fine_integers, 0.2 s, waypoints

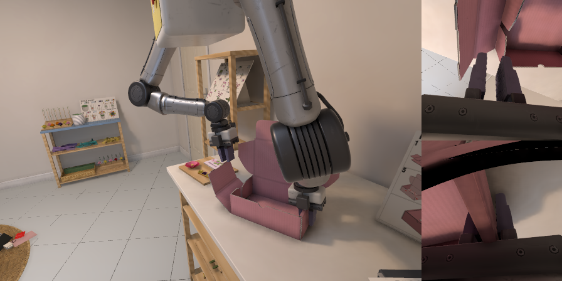R 281 -152 829, 7 -9 -99, 60 -79 11, 14. L 107 81 973, 11 -15 -98, 59 -78 19, 16. Base. Camera -136 -646 1293, 23 92 -31, 96 -27 -7
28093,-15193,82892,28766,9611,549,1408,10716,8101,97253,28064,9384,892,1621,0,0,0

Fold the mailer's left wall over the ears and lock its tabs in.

28006,-15256,82556,28568,9536,634,964,5891,14455,93846,25897,8650,1867,1621,-4,12,0
